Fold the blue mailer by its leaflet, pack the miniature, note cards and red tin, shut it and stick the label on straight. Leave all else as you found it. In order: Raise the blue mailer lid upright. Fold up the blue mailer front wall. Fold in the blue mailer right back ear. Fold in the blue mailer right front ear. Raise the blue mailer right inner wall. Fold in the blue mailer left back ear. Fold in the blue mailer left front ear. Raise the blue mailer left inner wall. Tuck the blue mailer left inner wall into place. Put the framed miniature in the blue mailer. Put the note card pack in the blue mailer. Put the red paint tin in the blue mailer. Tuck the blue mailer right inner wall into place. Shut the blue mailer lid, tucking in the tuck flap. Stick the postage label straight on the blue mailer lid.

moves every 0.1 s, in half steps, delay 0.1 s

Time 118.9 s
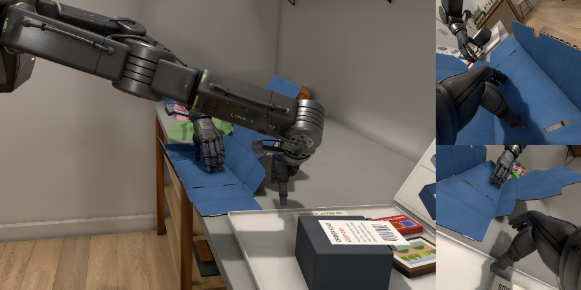C516 R534587465499600509496491600081t512490603i518589604m503589606r489590602l476588586e468525446 L492594527502600496463504593080t510510603i518410604m506415606r489410602l476412586e432518590

Lm500503500
Lt499496500m500501500
L497504499t500497500m499499500
Lt502497501m499498500
Lm499497500
Lt503497501m498496500
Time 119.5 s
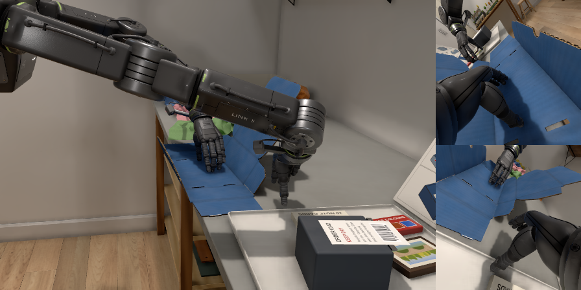C516 R534587465500600509496491600081t512490603i518589604m503589606r489590602l476588586e468525446 L492594527502600497463504593080t508508602i518410604m505416606r489410602l476412586e432518590

Lt504497501m498496500
Lm498496500
Lt505497501
Lt506498501m500499499
hold
Lt507498501
hold
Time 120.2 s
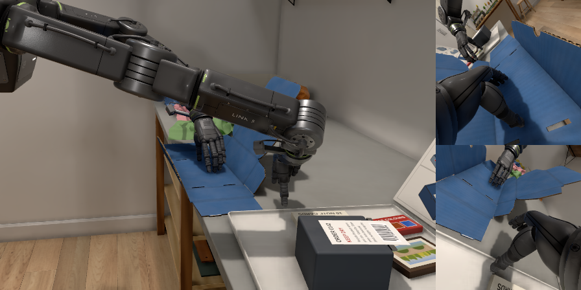C516 R534587465500600509496491600081t512490603i518589604m503589606r489590602l476588586e467525446 L493594527502600497464504593080t510509603i518410604m503411605r489410602l476412586e432518590

Lt508497501
hold
hold
Lt506498501
hold
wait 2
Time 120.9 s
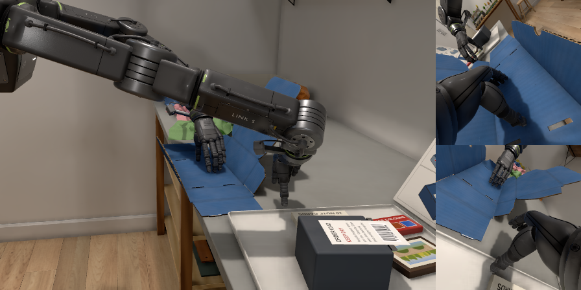C516 R534587465500600509496491600081t512490603i518589604m503589606r489590602l476588586e467525446 L493594527502600497464503593080t513509603i518410604m503410605r489410602l476412586e432518590

Lt505498500
hold
Lt504498500
Lt505498500
Lt504498500
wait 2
Lt503498500
Lt503498501
hold
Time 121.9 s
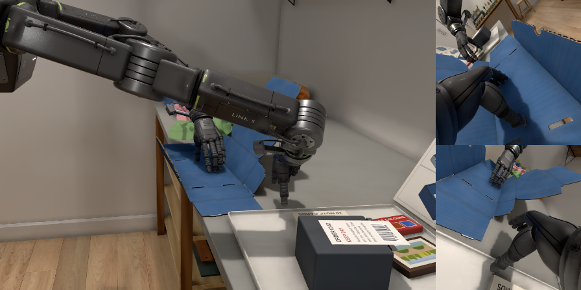C516 R534587465500600509496491600081t512490603i518589604m503589606r489590602l476588586e467525446 L492594527502600497464503593080t514509602i518410604m503410605r489410602l476412586e432518590

Lt502498501
hold
hold
hold
hold
hold
Lt502498500
hold
Lt501498500
hold
Lt501498501
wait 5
Lt501497500
hold
Lt500497500
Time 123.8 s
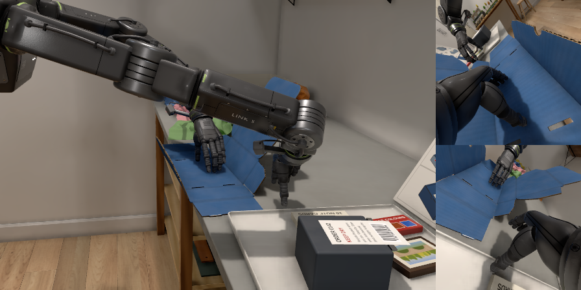C516 R534587465500600509496491600081t512490603i518589604m503589606r489590602l476588586e468525446 L492594527502600497463503593080t513509603i518410604m503410605r489410602l476412586e432518590

hold
hold
hold
R499496498
R503492494497504499500
R507488487496506500500e504486452
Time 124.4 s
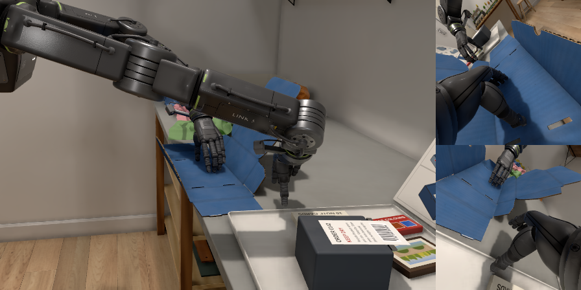C516 R534587465500600508496492600081t512490603i518589604m503589606r489590602l476588586e468524443 L492594527502600497463503593080t513509602i518410604m503410605r489410602l476412586e432518590

R508484485495508498500e503482437
R502482483495510498500
R493478483496510497500
R483476484497512499500
R470476487500512500500
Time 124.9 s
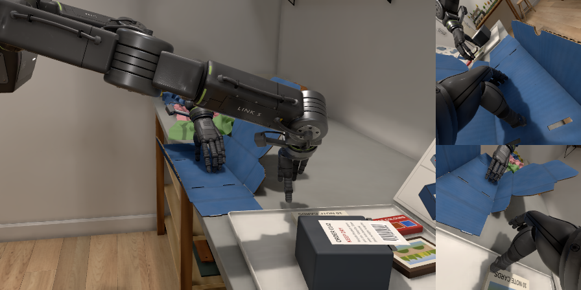C516 R535583461501600504504496600081t512490603i518589604m503589606r489590602l476588586e467518424 L492594527502600497463503593080t513509602i518410604m503410605r489410602l476412586e432518590

R459474492504512500500 Lt499498501
R451474497506512499500
R448476501507510501500
R452478503507508501500
R462484505505506502500
